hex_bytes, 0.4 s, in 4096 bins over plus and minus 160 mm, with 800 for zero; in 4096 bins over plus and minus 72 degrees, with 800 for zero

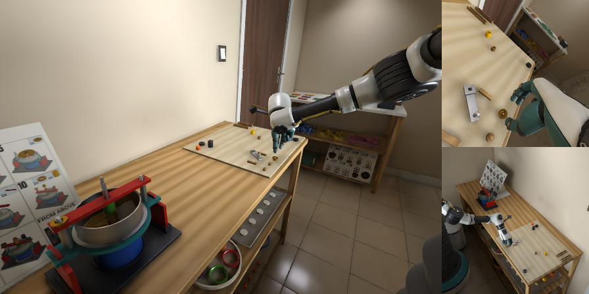R 238 358 791, 1 100 0, 50 0 87, 34, tips 15 22 125, 24 72 125, 7 72 125, -10 40 66, -21 39 60. Base. Camera 425, 1 41 91, 100 -2 0

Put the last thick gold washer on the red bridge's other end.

8028008437FA80B80FA3C800800800800800800800800800800800800800800800800800800
